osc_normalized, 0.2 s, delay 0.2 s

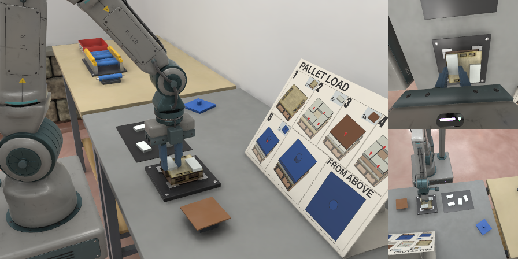R 364 -31 54, 0 1 -100, 100 -1 0, 25. Base. Camera 88 -769 552, 37 81 -46, 91 -42 0

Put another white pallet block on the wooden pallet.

[0.000, 0.000, 0.000, 0.000, 0.000, 0.000, 0.20, 0.000, 0.000, 0.000]
